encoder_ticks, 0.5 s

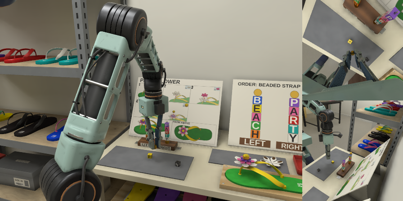R joints 27 22 39 104 -16 60 -40, 488 40 79, 0 0 -100, 86 -51 0, 15. Torso joints 272. Base. Camera -305 -390 502, 84 47 -27, 48 -88 -3
2352,2299,2495,3228,1865,2729,1589,15,272,0,0,2048

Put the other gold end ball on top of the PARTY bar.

2328,2383,2529,3018,1817,2879,1366,9,272,0,0,2048
